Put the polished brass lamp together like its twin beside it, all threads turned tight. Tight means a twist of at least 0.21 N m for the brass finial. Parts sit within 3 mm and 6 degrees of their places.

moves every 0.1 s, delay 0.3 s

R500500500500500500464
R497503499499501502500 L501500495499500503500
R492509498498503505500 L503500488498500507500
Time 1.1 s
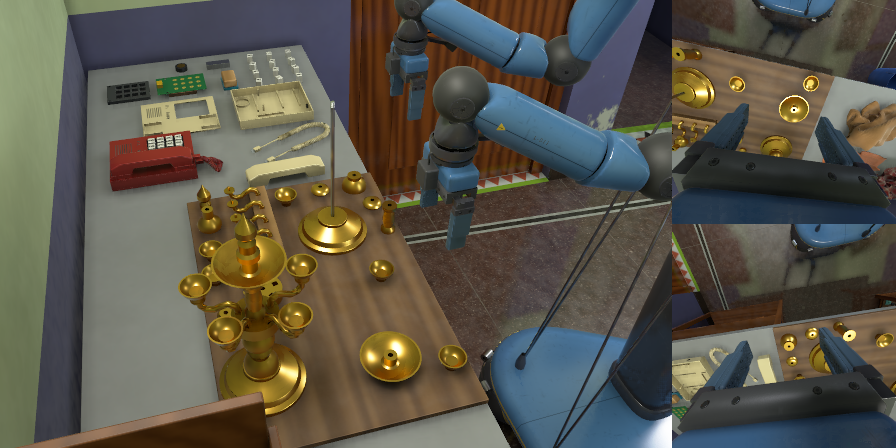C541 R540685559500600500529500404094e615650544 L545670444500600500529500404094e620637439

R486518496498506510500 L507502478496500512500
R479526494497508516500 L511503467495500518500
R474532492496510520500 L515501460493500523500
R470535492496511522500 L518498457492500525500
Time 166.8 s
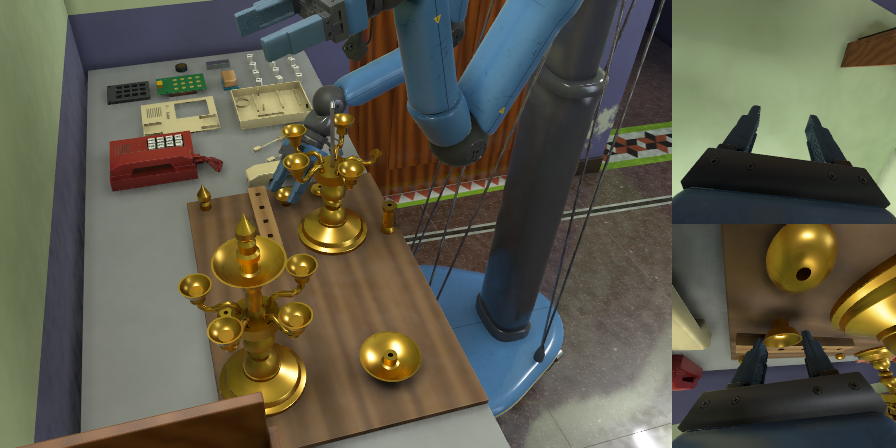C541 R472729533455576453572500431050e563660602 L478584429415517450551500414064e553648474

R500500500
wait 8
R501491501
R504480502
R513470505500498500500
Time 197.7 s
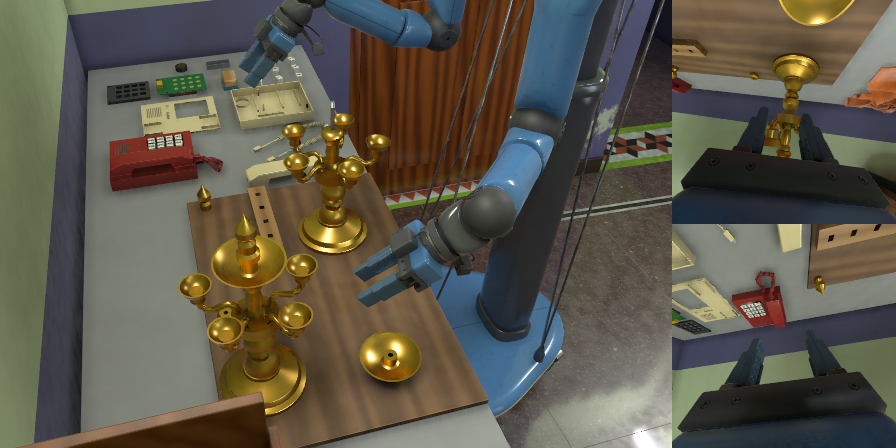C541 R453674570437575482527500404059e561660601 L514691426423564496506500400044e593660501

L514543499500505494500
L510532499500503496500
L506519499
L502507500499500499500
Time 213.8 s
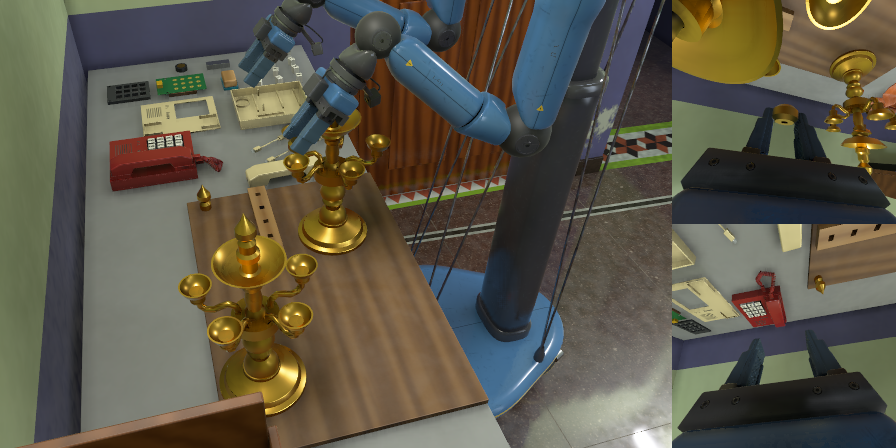C541 R453674570437575482528500404059e560660601 L485659488439575475538500407032e586660498

L521486537501497500500
L515494528501497500500
L509501517
L504503509
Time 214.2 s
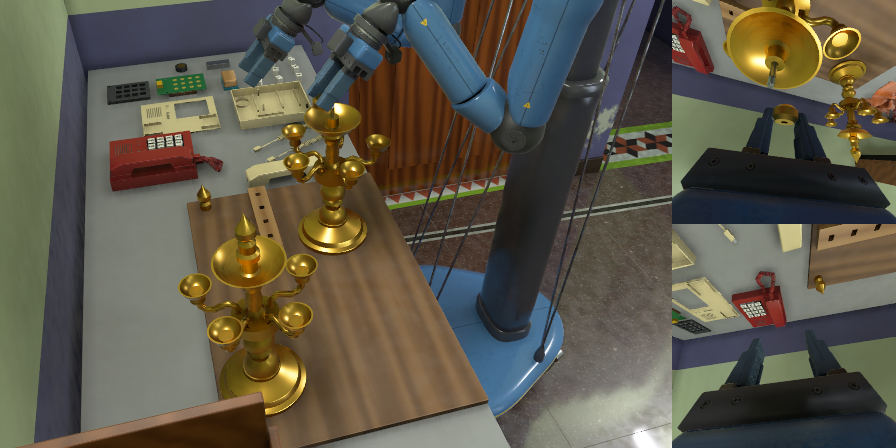C541 R452674570437575482528500404059e560660601 L495649505440575472542500409032e584660500

hold
hold
hold
L500500500
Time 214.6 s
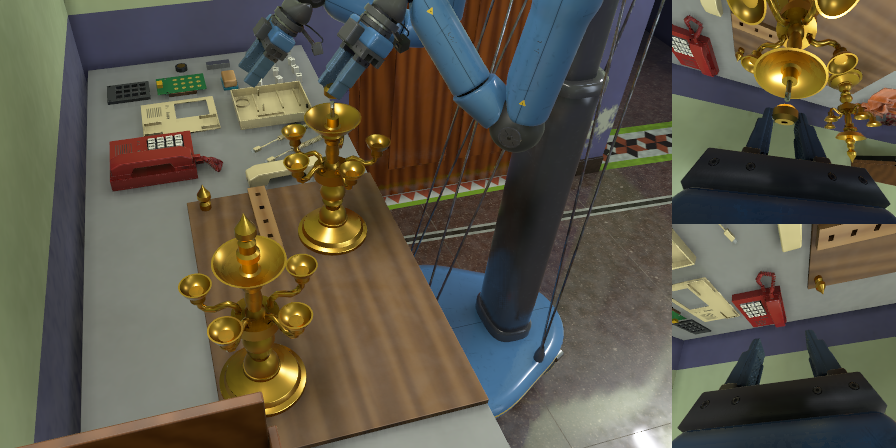C541 R453674570437575482528500404059e560660601 L499649511441575472544500410032e584660501

L500502500
L500505499
L500506499
L500505500
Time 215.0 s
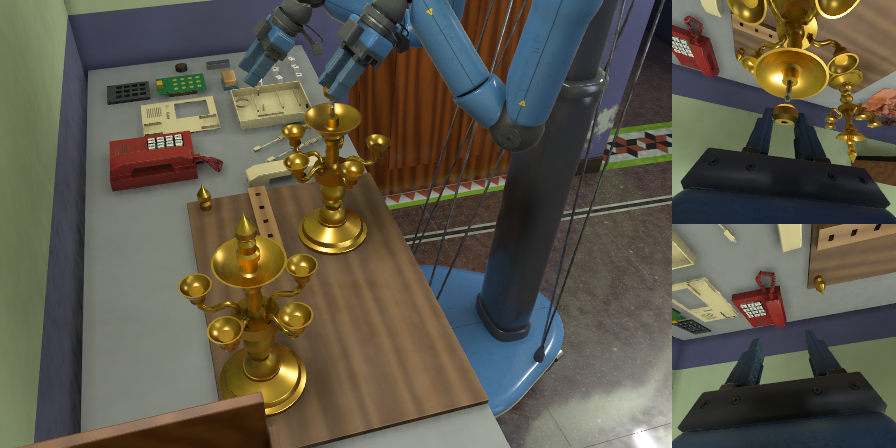C541 R452674570437575482528500404059e560660601 L499649511441576472543500410032e584660501

L500505500
L500505500
L500505500
L500505500
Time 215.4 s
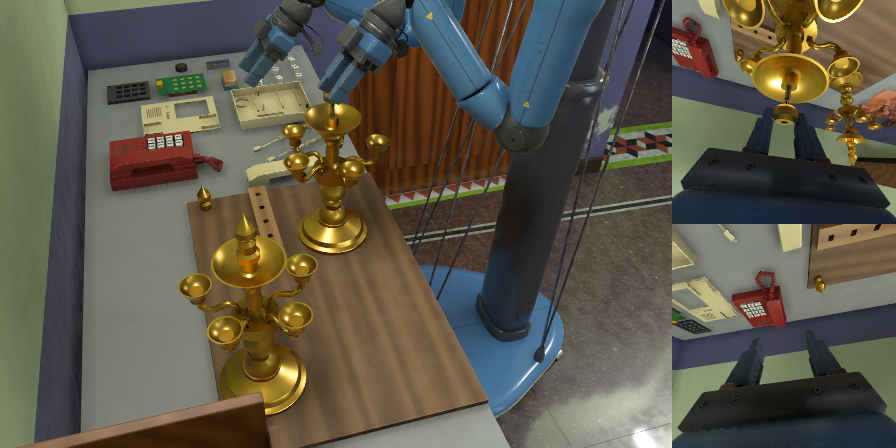C541 R453674570437575482528500404059e560660601 L498651511441576472543500410032e586660501

L500505500
L500506500
L500506500
L500500500
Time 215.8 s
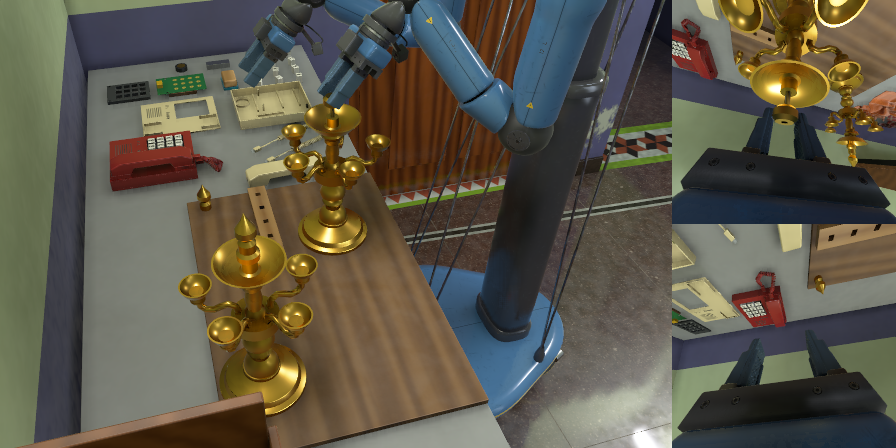C541 R453674570437575482528500404059e560660601 L498654511441576472543500410032e588660500

hold
hold
hold
hold
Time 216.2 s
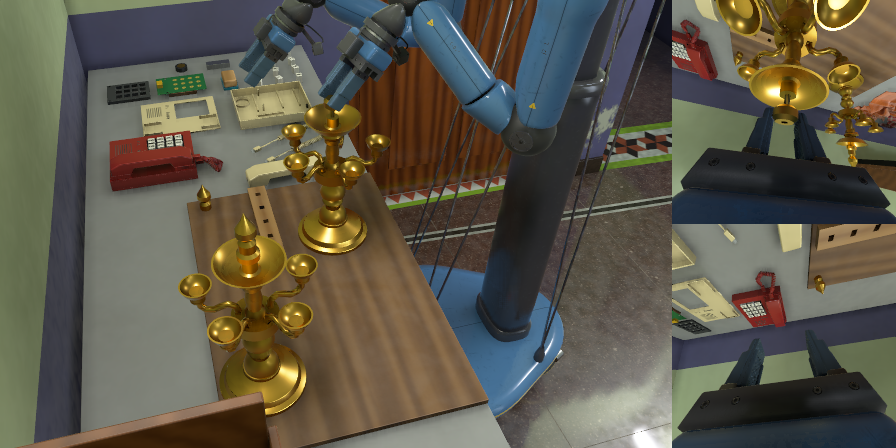C541 R453674570437575482528500404059e560660601 L498655511441575472543500410032e589660499

hold
hold
L500498500
L501497500
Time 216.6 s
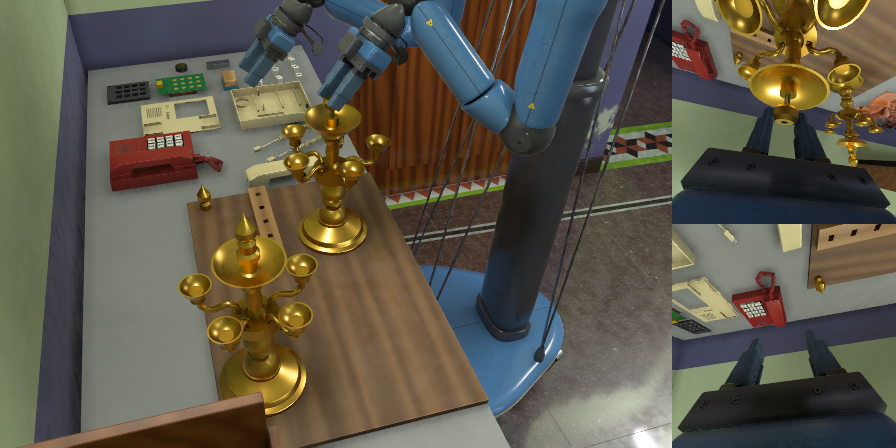C541 R453674570437575482528500404059e560660601 L498655511441576472543500410032e588660499

L501500500
L501504500
L500505500
L500505500
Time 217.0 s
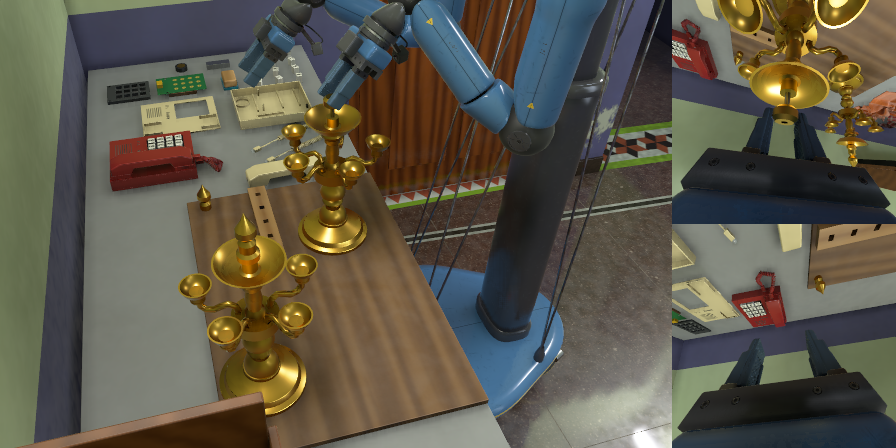C541 R452674570437575482528500404059e560660601 L498654511441576472543500410032e588660499

L500505500
L500505500
L500505501
L501506500
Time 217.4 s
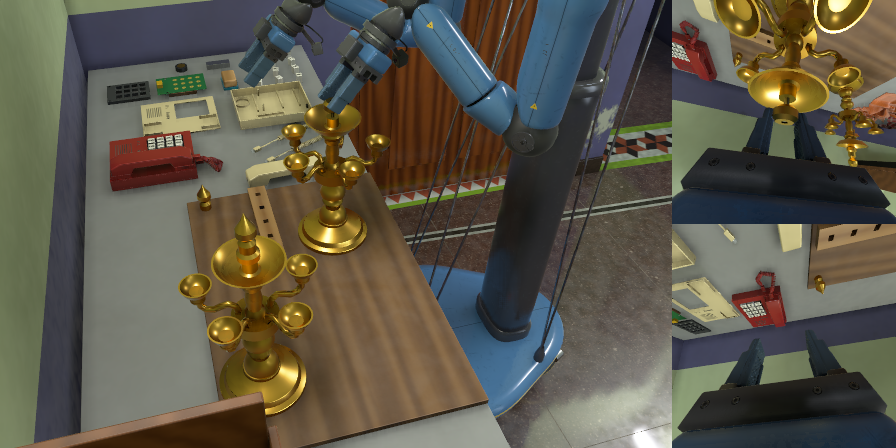C541 R453674570437575482528500404059e560660601 L499656511441576472544500410032e590660499

L501505500
L500503500
hold
hold
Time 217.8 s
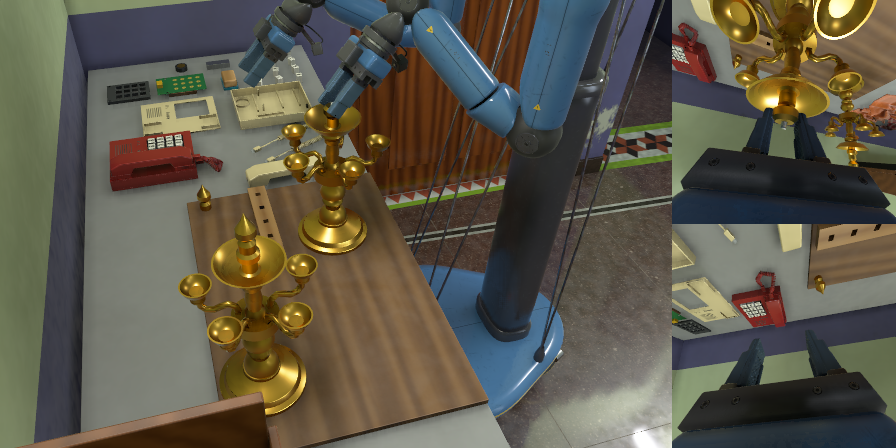C541 R452674570437575482528500404059e560660601 L499659511441576472543500410032e591660498

hold
L500499500500500500516
hold
hold
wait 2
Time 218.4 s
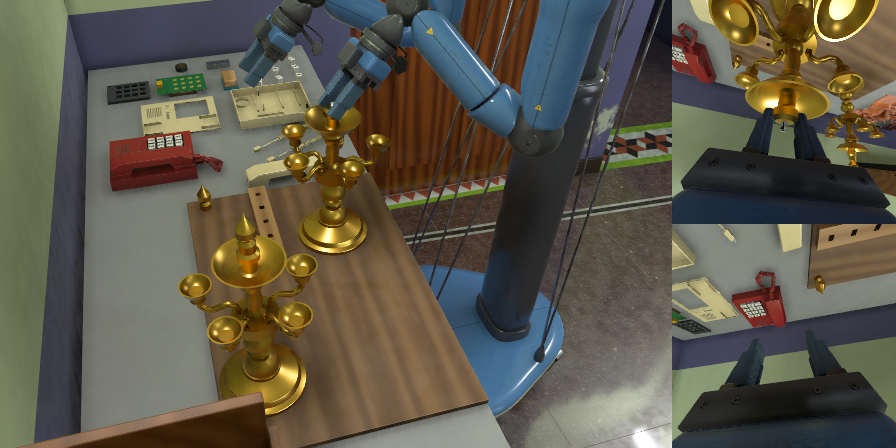C541 R453674570437575482528500404059e560660601 L498660511441576472543500410032e592660498

hold
R498503497 L503497501
R495509492500499500500 L509493504
R489517484500498500500 L508489502
R484526476500497500500 L501487497500499500500
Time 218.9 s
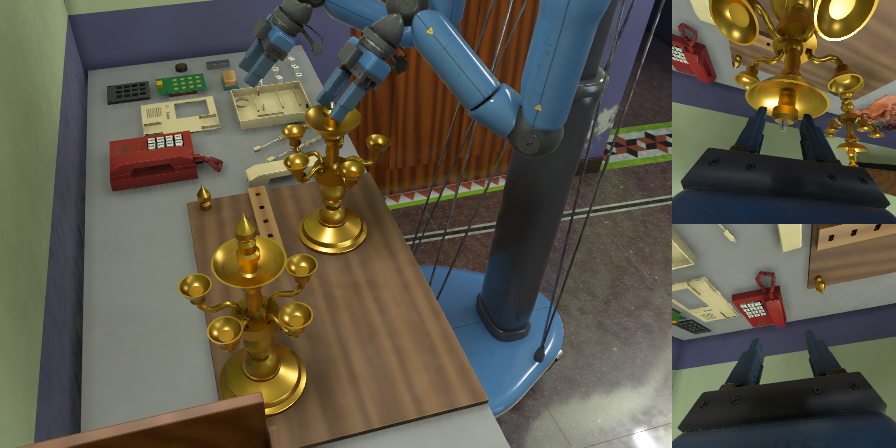C541 R453674570437575482528500404059e560660601 L498659511441576472543500410048e592660498

R480533470500496500500 L491488490500498500500
R478536468500496500500 L483493483
R478536467500496500500 L482497473500497500500
R478536466500495500500 L486501462500495500500
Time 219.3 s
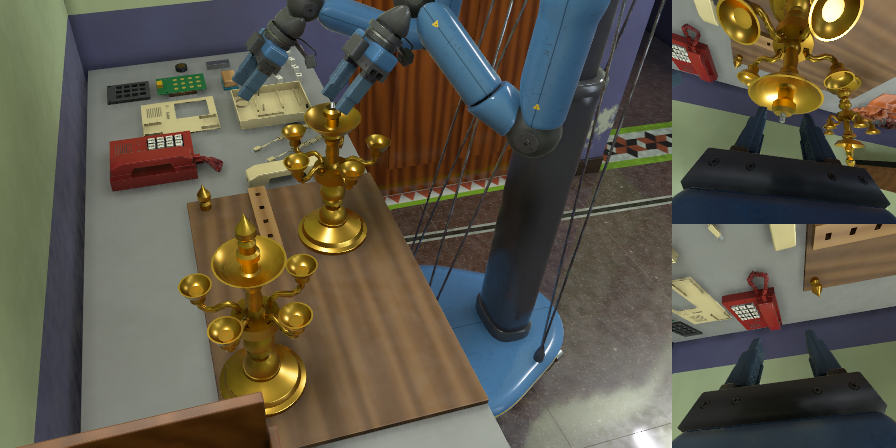C541 R449679565437575481530500404059e557660600 L501656512441575472544500410048e590660498

R478536466500495500500 L492504453499494500500
R479536466499496500500 L498506448499493500500
R480536467499496500500 L502508447500493500500
R480535470500496501500 L505510448500493500500
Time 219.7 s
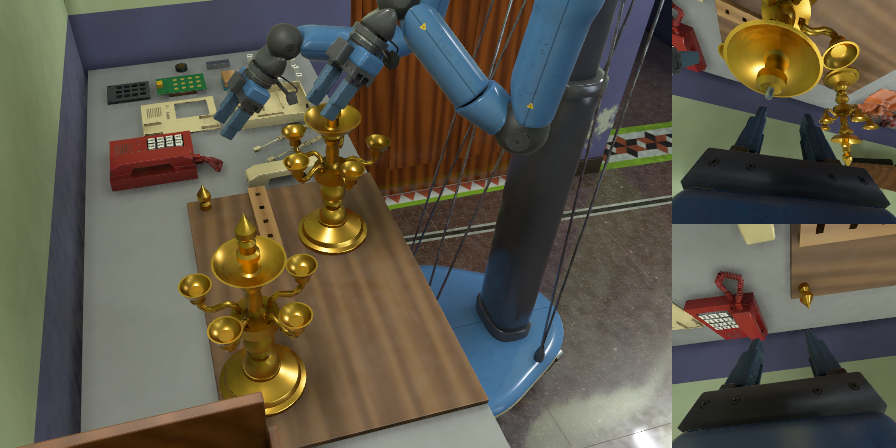C541 R440695551439576477535500406059e547659595 L495653502442576469547500412048e586660499

R484531476500497501500 L506510448499492501500
R490524485500498500500 L507510449499492501500
R496515493 L509511449500493500500
R499506498 L511512449500494500500
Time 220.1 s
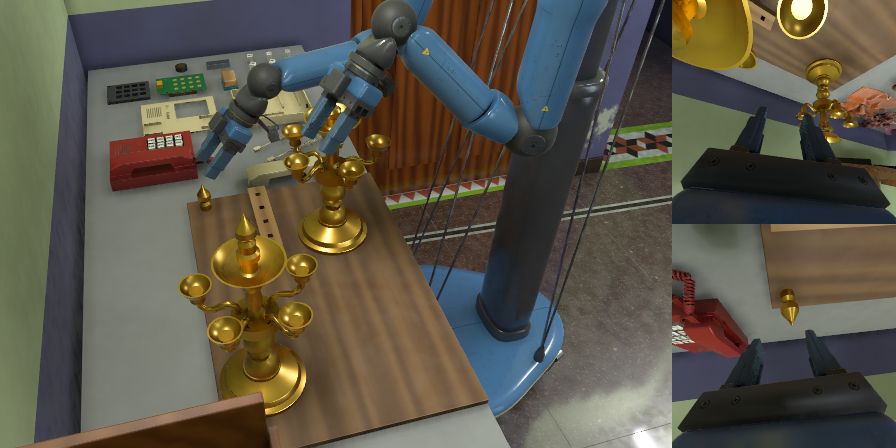C541 R429713535440575473542500409059e534655587 L494657477446576463557500418048e590660498

L513512450499494500500
L514512451499494500500
L515513451500495500500
L517513452500496500500
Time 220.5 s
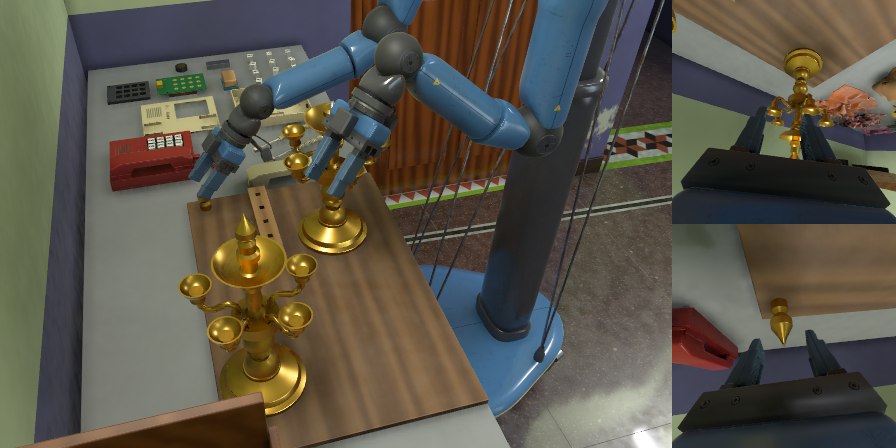C541 R426721530441575472544500410059e528652583 L498662454450576458565501424048e592660498

L518514454499497500500
L519514457499498500500
L518511465
L514508475
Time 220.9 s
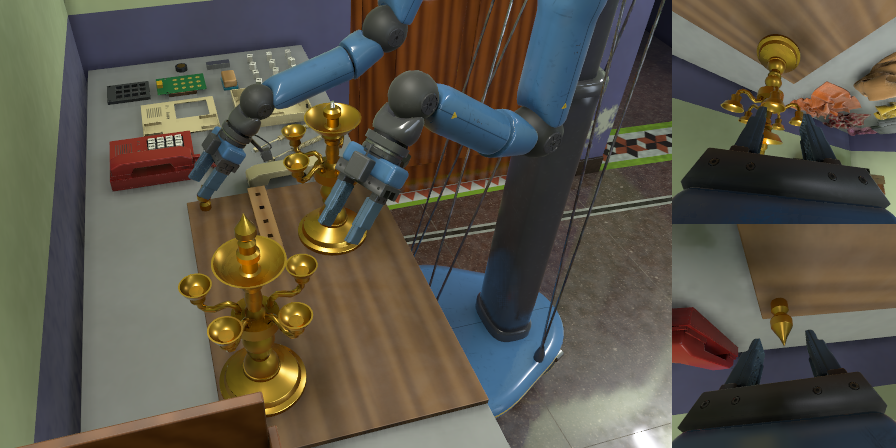C541 R426720531441575472544500410059e528652583 L503667435453576455570501428048e592660498

L508505486
L503502494
L501500499500499500500
hold
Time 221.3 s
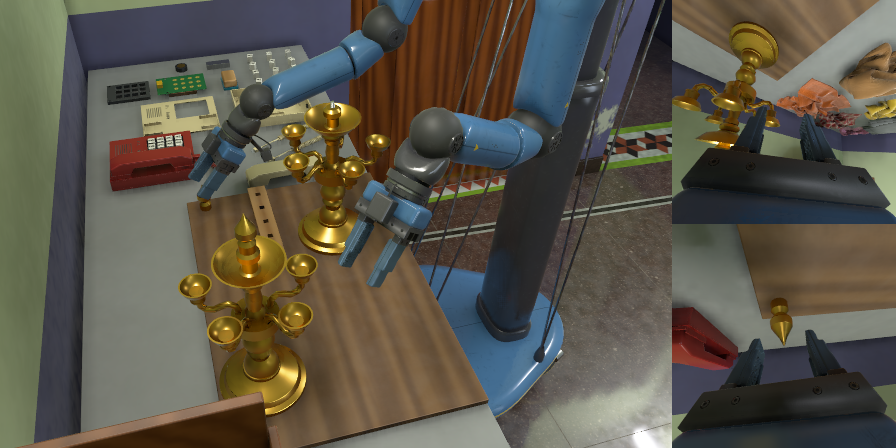C541 R426720530441575472544500410059e528652583 L511672418454575453571500430048e591660497

hold
hold
R500506499
R500513499
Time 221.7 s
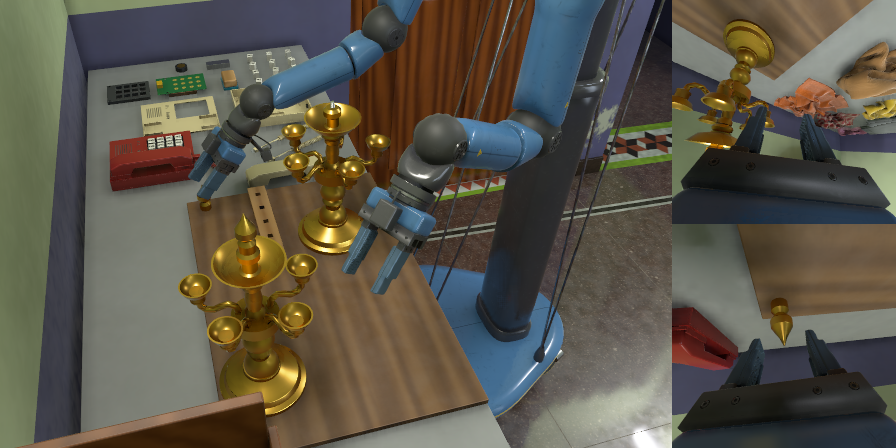C541 R426720531441575472544500410059e528652583 L513673416454575453572500431048e590660497

R500515500
R500515500500500500460
R500510500500500500460
R500504500500500500460
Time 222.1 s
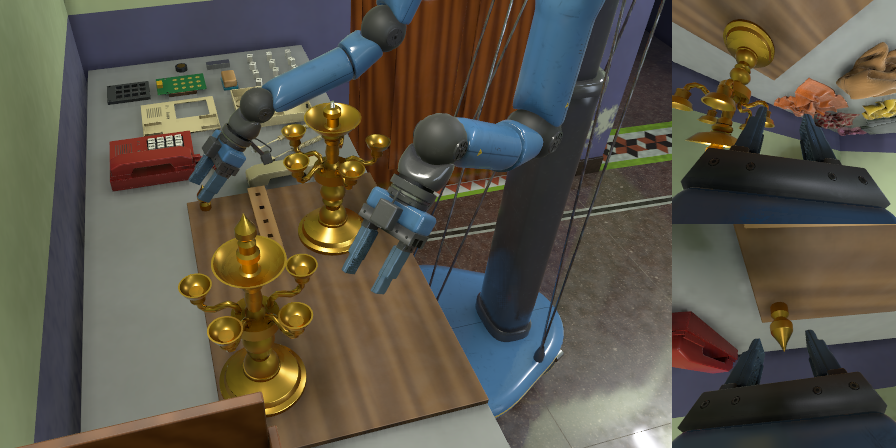C541 R426723530441575472544500410059e527651583 L513673416454575453572500431048e590660497

hold
R501500500500500500460
R500500500500500500460
R500500500500500500469
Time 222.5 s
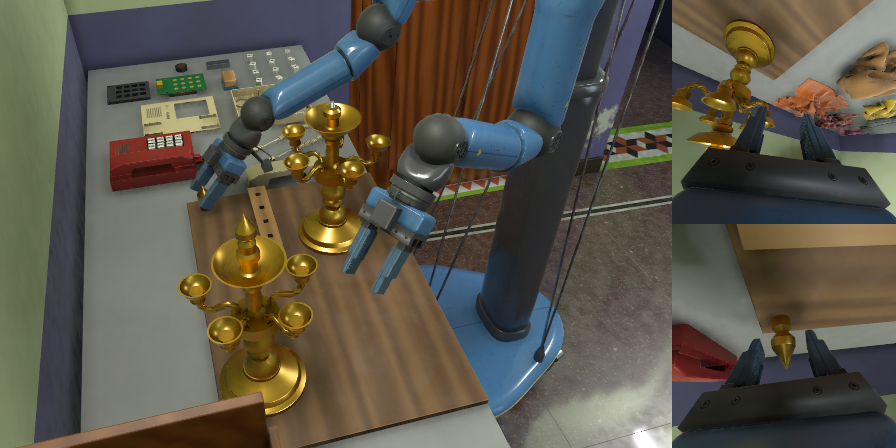C541 R426728530441575472544500410057e525650581 L512673416454575453572500431048e590660497

hold
hold
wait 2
R501491499
R502481497499499500500
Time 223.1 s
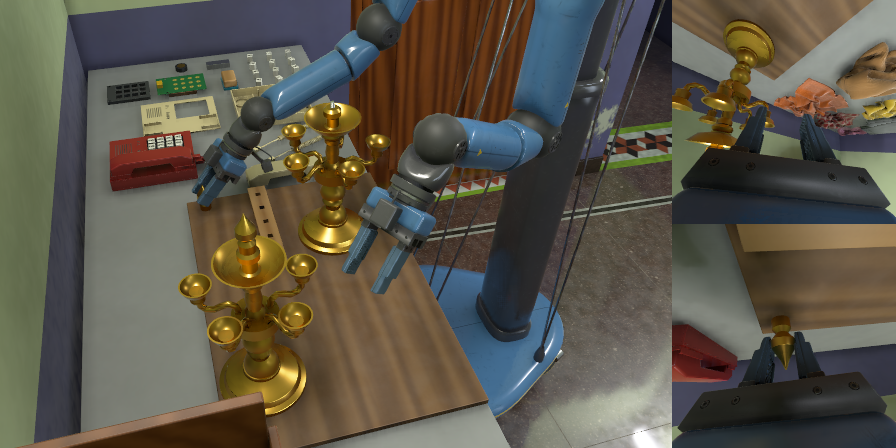C541 R426728530441575472544501410031e525650581 L513673416454575453572500431048e590660497

R505469492499498500500
R509460488500497500500
R512454484500496500500
R514453482500496500500
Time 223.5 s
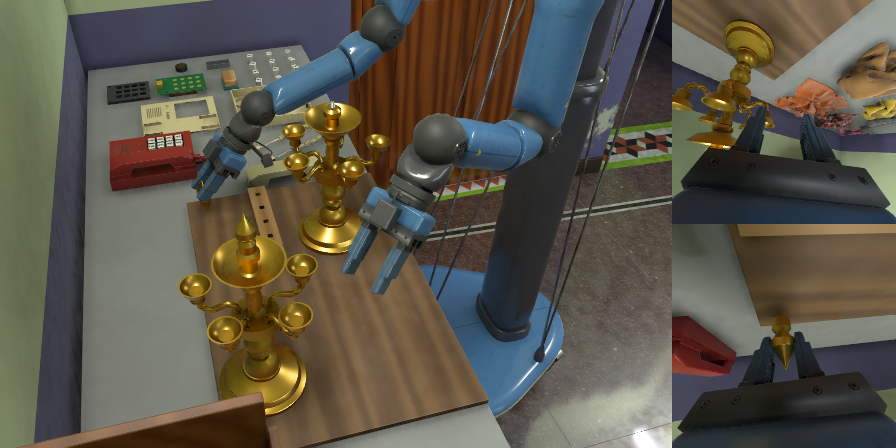C541 R427722529441575471544500410031e527651582 L512674416454575453572500431048e590660497

R515453480500495500500
R516454479500494500500
R517454478500493500500
R519456477500492500500
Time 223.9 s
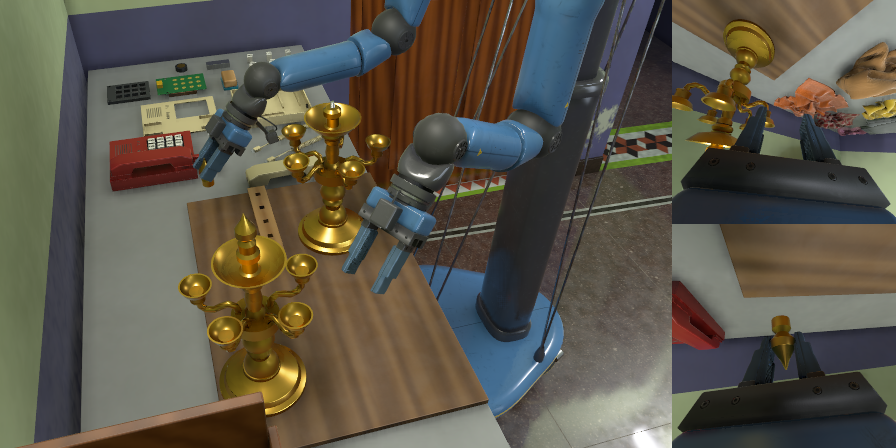C541 R432703522443576468549500413031e533654584 L513673416454575453572500431048e590660497

R521457475500491500500
R523458474500491500500
R523459473500491500500
R523461471500492500500
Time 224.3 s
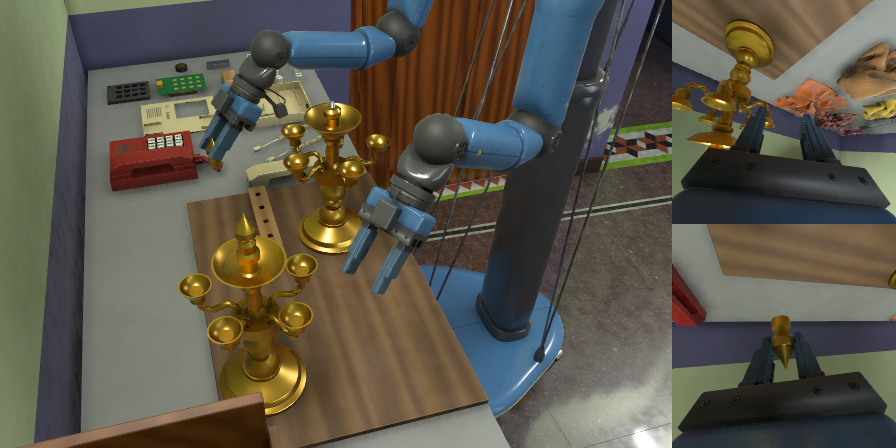C541 R439686514446576462557500418031e535654582 L512673416454575453572500431048e590660497

R522463471500493500500
R520466474500495500500
R515474480499496500500
R510483486
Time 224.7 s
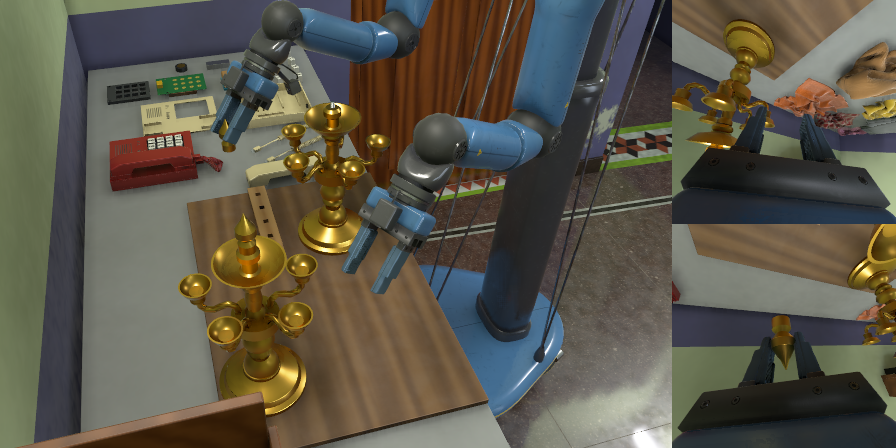C541 R451666501452576455568500427031e534653577 L513673416454575453572500431048e590660497

R505491493
R501497498
R500499500500499500500
hold
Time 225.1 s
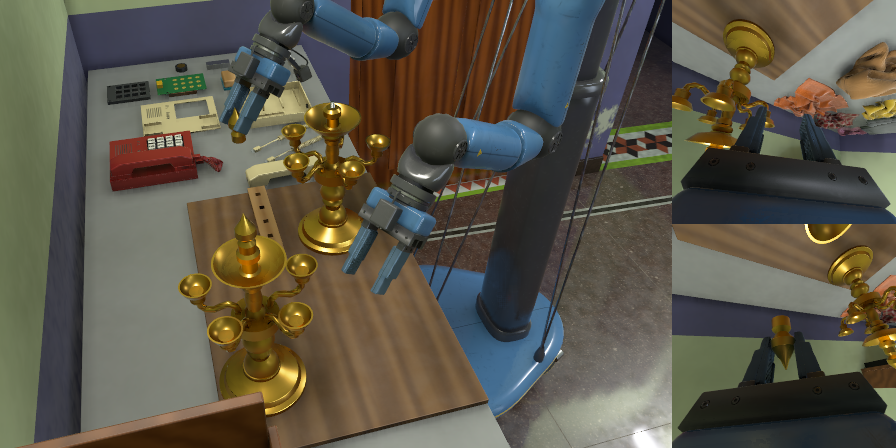C541 R457656493454575453572500430031e533650571 L513673416454575453572500431048e590660497

hold
hold
B498496502
B495488505
B491479509
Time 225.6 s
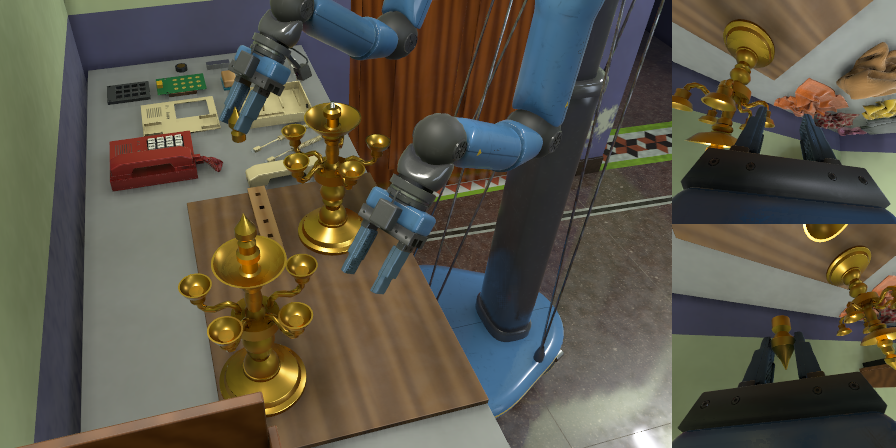C541 R457656493455575452572500431031e532650571 L512673416454575453572500431048e590660497

B487471512
R501498506 B484464514
B483459516
B481455519
